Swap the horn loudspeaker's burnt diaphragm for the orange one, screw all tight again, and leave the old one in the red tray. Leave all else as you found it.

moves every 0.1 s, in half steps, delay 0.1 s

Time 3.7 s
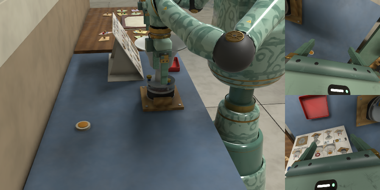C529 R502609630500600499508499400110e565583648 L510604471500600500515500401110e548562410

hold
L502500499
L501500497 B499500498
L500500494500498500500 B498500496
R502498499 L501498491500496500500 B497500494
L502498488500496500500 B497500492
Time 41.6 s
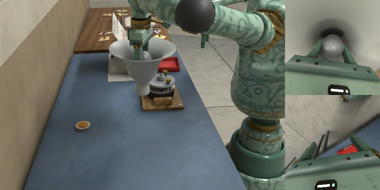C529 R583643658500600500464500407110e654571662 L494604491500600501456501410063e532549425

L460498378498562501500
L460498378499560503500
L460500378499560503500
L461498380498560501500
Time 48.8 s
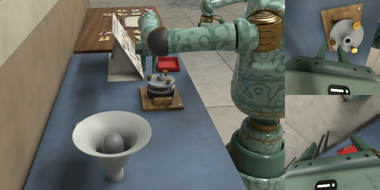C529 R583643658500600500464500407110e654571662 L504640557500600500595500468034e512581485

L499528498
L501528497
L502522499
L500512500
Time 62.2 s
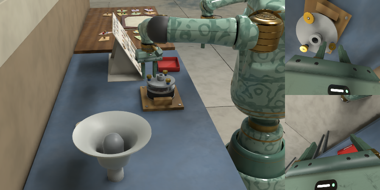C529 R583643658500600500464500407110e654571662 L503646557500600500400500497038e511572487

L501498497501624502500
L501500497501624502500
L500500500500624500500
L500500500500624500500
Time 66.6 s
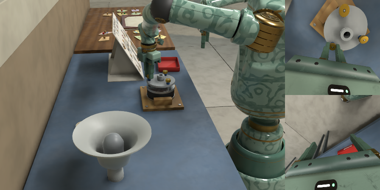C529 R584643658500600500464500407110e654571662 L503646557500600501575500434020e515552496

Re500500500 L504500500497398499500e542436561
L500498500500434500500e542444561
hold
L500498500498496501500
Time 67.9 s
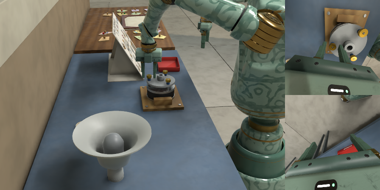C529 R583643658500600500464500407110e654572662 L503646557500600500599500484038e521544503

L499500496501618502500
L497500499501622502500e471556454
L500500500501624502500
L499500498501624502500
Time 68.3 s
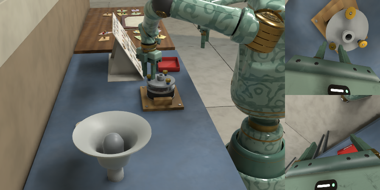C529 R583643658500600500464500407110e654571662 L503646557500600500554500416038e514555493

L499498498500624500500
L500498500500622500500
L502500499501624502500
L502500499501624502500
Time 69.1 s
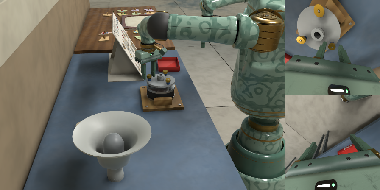C529 R583643658500600500464500407110e654571662 L503646557501600500406501466038e511571487

L502500499501624502500e499522496
L502500499500624500500
L502498499500624500500
L500498500501624502500
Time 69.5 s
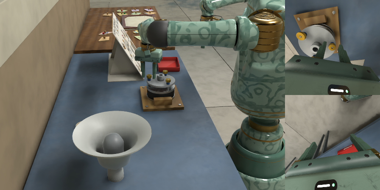C529 R583643658500600500464500407110e654572662 L504646557501600500414501552038e511576486

L500500500501624502500
L500500500501624502500
L502500499500624500500
L502500499500624500500
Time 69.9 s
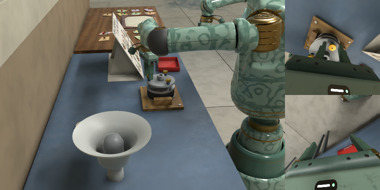C529 R583643658500600500464500407110e654571662 L503646557500600500487500599038e512582485

L500500500500624500500
L500500500503624501500e504520499
L502500499503624501500
L502500499501624502500
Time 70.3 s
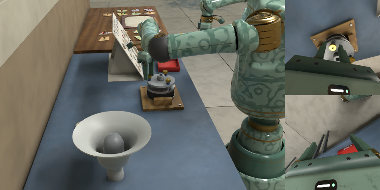C529 R583643658500600500464500407110e654571662 L503646557500600500569500572038e513587485

L500500500500624500500
L501500502500620500462
L502498499500580500500
L502498499500532500500
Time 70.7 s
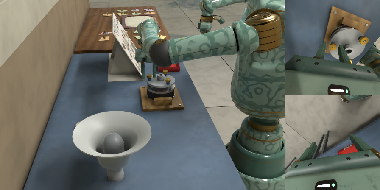C529 R583643658500600500464500407110e654571662 L504646558500600500600500495020e514591485

hold
L497498499501494502500
L497498499501454502500
L499498496500408500500
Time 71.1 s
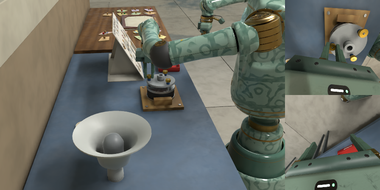C529 R583643658500600500464500407110e654571662 L504646558500600500600500492020e514591485

L499498496498380501500
L499498496498374501500
L499498496500372500500
L499498498499374498500
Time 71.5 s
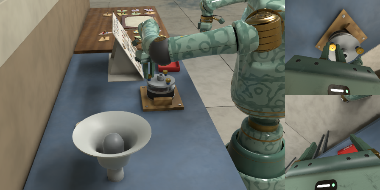C529 R583643658500600500464500407110e654571662 L504646558500600500573500568020e513586485

L499498498499374498500
L499496498499372498500
L499496498497374499500
L499496498497376499500
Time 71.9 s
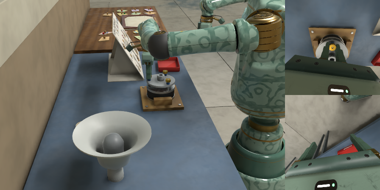C529 R583643658500600500464500407110e654571662 L504646557500600500491500600020e512581485

L499496498498376501500
L499496498498374501500e498464505
L499496498499374498500
L499496498499376498500
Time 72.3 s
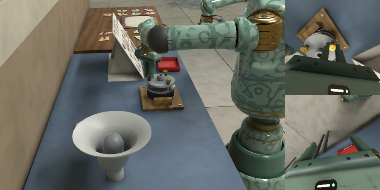C529 R583643658500600500464500407110e654571662 L504646557500600500416500555020e511575486

L499496498499376498500
L499496498499376498500
L497496499499376498500
L497496499499374498500e503462512
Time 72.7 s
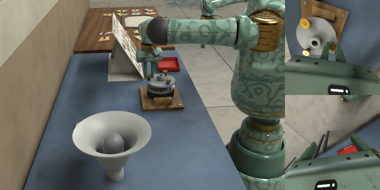C529 R583643658500600500464500407110e654571662 L504646557500600500405500470020e511569487

L497496499499374498500
L497496499499376498500
L497496499499376498500
L497496499500374500500
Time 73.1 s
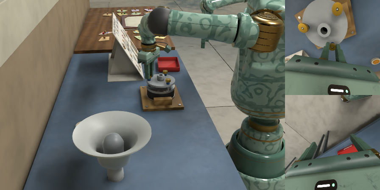C529 R583643658500600500464500407110e654572662 L504646557501600500464501407020e512562490

L497496499498374501500
L497496497499376498500
L497494497500376500500e514456525
L497492497498376501500
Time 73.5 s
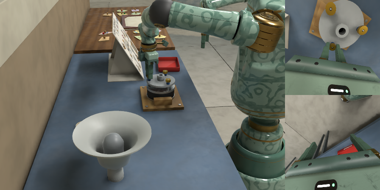C529 R583643658500600500464500407110e654571662 L504646557501600501551500414020e514555494

L499488496497380499500
Re502500499 L504486499497388499500e538432552
L499484498498418501500e548426561
L499484498499460503500e536450542
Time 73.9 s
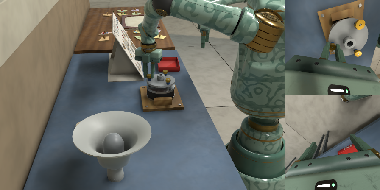C529 R583643658500600500464500407110e654571662 L503646557500600500598500479020e521543503

hold
hold
L499498498499504498500
L501482497500524500500e488506481
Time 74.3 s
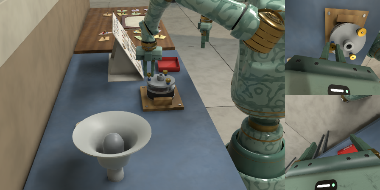C529 R583643658500600500464500407110e654571662 L503644557500600500599500488019e522541504

L500466496500548500500e483504462
L500454485503576501500e475506437
L500450468501594502500e474506424
L499462442500606500500e470520402
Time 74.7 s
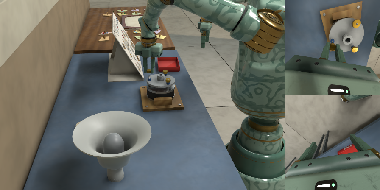C529 R583643658500600500464500407110e654572662 L503637555500600501586501449019e518542492

L499478421500610500500e472530393
L499494406500612500500e480532385
L501500400498612501500
L502502402498612501500
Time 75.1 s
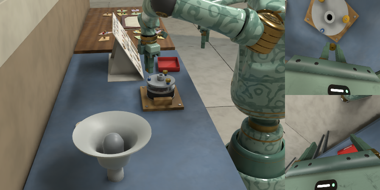C529 R583643658500600500464500407110e654571662 L503633538500600501524501403019e514548469

L503510406498612501500
L500524420500612500500
L501542437500614500500
L501556454498614501500
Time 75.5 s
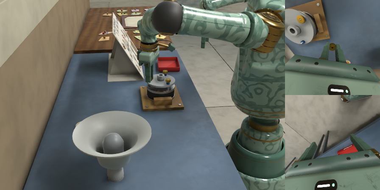C529 R583643658500600500464500407110e654571662 L503636520500600501446501416019e515558451

L501566465499612503500
L500576474501612502500
L501582480500612500500e501558491
L499586487501610502500e500558504
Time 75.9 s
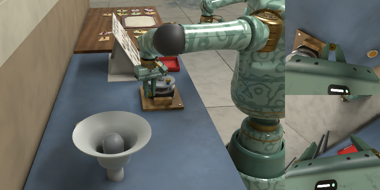C529 R583643658500600500464500407110e654572662 L503651514501600500402501482019e515571447

L500586494501604502500e499554509
L500570496501580502500
L501550497501552502500
L502534499501526502500
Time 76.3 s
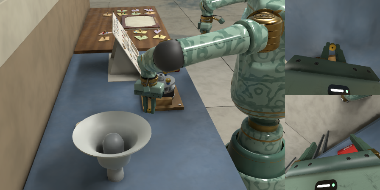C529 R583643658500600500464500407110e654572662 L503667512501600500411501545019e515580448

L502528499
L500524500
L500520500
L500512500
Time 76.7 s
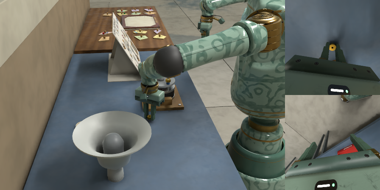C529 R583643658500600500464500407110e654572662 L503673512500600500414500552019e516583449

hold
hold
hold
L502502499499500498515
hold
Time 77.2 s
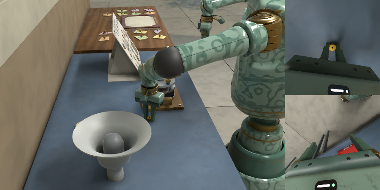C529 R583643658500600500464500407110e654572662 L503674512500600500415500552019e515584449

hold
L500500500
L500490500
L500474500
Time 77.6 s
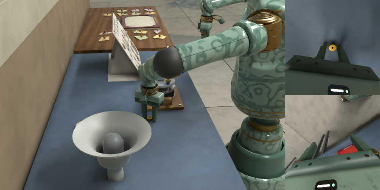C529 R583643658500600500464500407110e654572662 L503673512500600500415500552034e515583450

L500456500500506500500
L502440499500516500500
L503430501500544500500
L501426504500580500500
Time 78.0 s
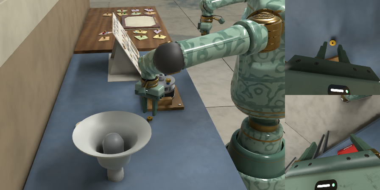C529 R583643658500600500464500407110e654572662 L503662512500600500423500564034e516578447

L504426505500606500500
L506428509500616500500
L510434513500616500500e499474503
L512440519500616500500
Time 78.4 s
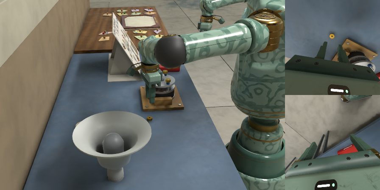C529 R583643658500600500464500407110e654571662 L504647514500600500492500600035e516572445

L516446524500616500500
L520454529500616500500
L524464538500616500500
L530476548500616500500
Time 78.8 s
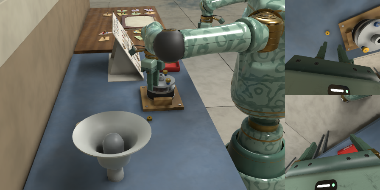C529 R583643658500600500464500407110e654571662 L508637520500600500569500573035e515570449

L536486557500616500500
L540494564500616500500e484514558
L540500568500614500500e485518566
L540504568500614500500e490524571
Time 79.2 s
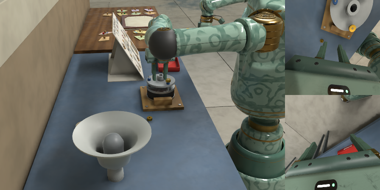C529 R583643658500600500464500407110e654572662 L516636533500600500600500497035e511573461

L536506557502604499500
L527508541502584499500
L520510529500566500500e502536532
L519512527500562500500e516598530
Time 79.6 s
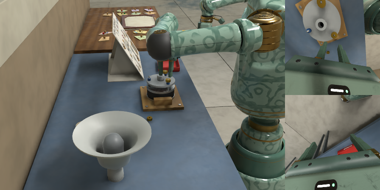C529 R583643658500600500464500407110e654571662 L522637543500600500579500438034e511580471

L515520522500560500500e544672534
L507532512500558500500e574696539
L502538506501550502500e579656537
L501538502501528502500e561594523
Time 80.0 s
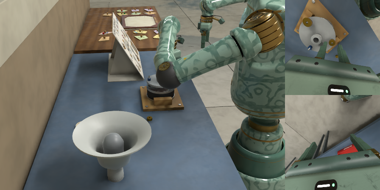C529 R583643658500600500464500407110e654572662 L524642547501600500547500412034e523613479

L500530500e536548509
L500516500
L500504500501498502466
hold
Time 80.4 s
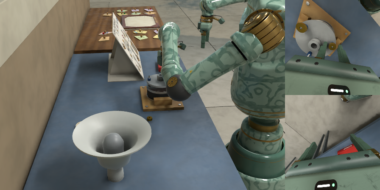C529 R583643658500600500464500407110e654571662 L524647547500600500544500410020e528620480

L501498497500500500500
hold
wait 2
L501498497500452500500
L501498497500404500500
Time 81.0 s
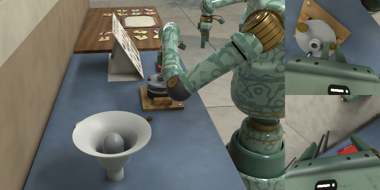C529 R583643658500600500464500407110e654572662 L524647547500600501546501411019e527619479

L501498497498380501500
L501498497498378501500
L499498498500376500500
L499498498500378500500
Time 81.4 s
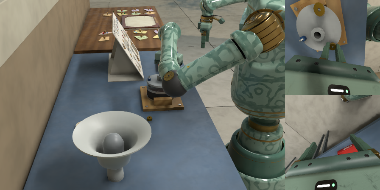C529 R583643658500600500464500407110e654572662 L524647547500600500597501475019e522611477

L497498499500378500500e480466493
L497498499500378500500
L495496498500378500500
L495496498500378500500e485468495
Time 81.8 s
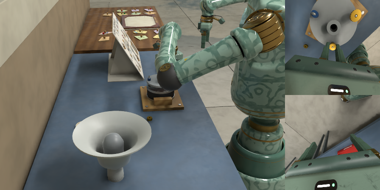C529 R584643658500600500464500407110e655572662 L525647547500600500582500558019e518604475

L495496498500376500500
L494496496498376501500
L494496496498378501500e488470496
L493496494498378501500
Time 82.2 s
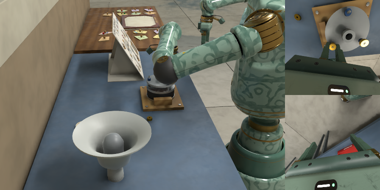C529 R584643658500600500464500407110e655572662 L525647547500600500508500600019e515599475

L493496494498378501500
L493496492498378501500
L493496492498378501500e492472497
L494496491498376501500e492474497
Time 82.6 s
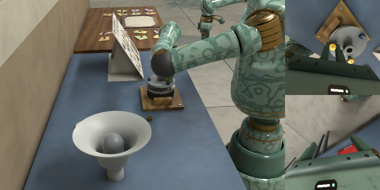C529 R584643658500600500464500407110e655571662 L525647548500600501429500571019e514593475

L494496490497376499500e492472497
L494496490497378499500
L496496489497378499500
L496496489497378499500
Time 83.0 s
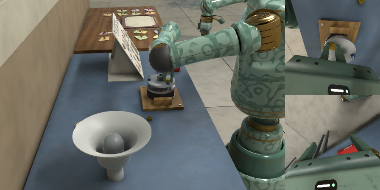C529 R583643658500600500464500407110e654571662 L524647548500600501400500491020e512588475

L497496488497378499500
L498496490497378499500e496474500
L498496490497378499500
L500496489497378499500
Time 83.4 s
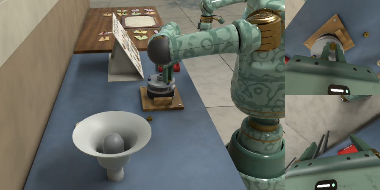C529 R583643658500600500464500407110e654571662 L524647548500600501443501418020e511582475

L500496489499378498500
L501496491499382498500
L501496491499400498500
L499496492499420498500e498486501
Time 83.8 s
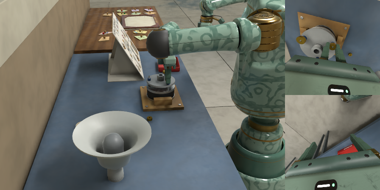C529 R583643658500600500464500407110e654571662 L524647547499600501524501403020e511576476

L500496494499432498500e498482501
L500496496499444498500e499448513
L500496496499468498500
hold
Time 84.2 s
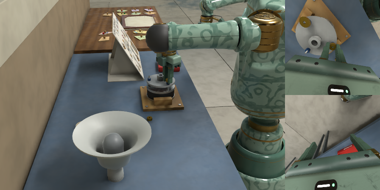C529 R583643658500600500464500407110e654572662 L524647547500600501563501422020e510570478

hold
L500496494498500501500
hold
hold
L500496496498500501519
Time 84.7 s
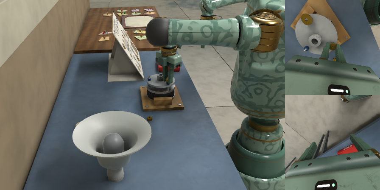C529 R583643658500600500464500407110e654572662 L524647547500600501565501424019e510570478

hold
hold
hold
L500500500500518500500
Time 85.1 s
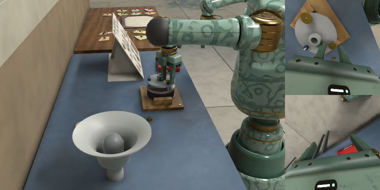C529 R583643658500600500464500407110e654572662 L524646546500600500565500424038e510569478

L500498500500564500500
L500498500500606500500
L500500500500622500500
L501500497500624500500
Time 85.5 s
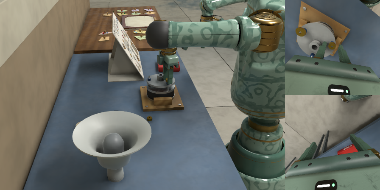C529 R583643658500600500464500407110e654572662 L524646546500600500507500400038e510573477

L501500497500624500500
L500500500500624500500
L501500502500624500500
L500498500501624502500
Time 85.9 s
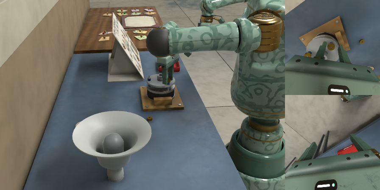C529 R583643658500600500464500407110e654572662 L524646546501600500427500432038e511578476

L502498499501626502500
L502500499500624500500
L500500500500624500500
L500500500500624500500e506530498
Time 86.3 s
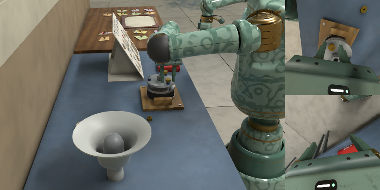C529 R583643658500600500464500407110e654572662 L524646547500600500401500515038e511583475

L500500500500624500500
L502500499500624500500
L502500499500624500500
L502498499500624500500
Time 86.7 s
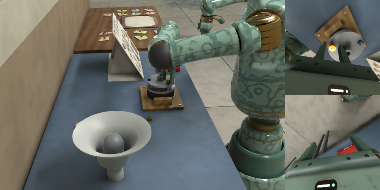C529 R583643658500600500464500407110e654572662 L524646547500600499450501587038e512589475

L500498500501624502500e508532499
L500500500503624501500
L500500500500624500500
L500500500500626500500
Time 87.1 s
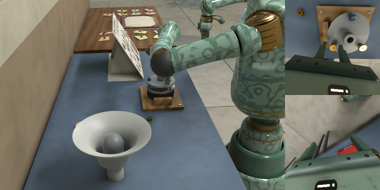C529 R583643658500600500464500407110e654572662 L524646547500600500537500593038e514595475

L503500501500626500500
L502500499500624500500e513534501
L502500499500624500500
L500500500500624500500
